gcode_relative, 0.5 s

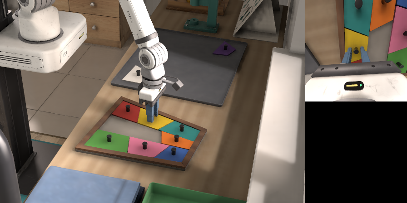R 550 -218 32, 0 0 -100, -14 -99 0, 26. Base. Camera 895 -1499 984, -21 80 -56, 96 27 1

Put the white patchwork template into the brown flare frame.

G91 G1 X-1.5 Y2.9 Z17.5 A-0.1 B0.0 C0.3 S34.3
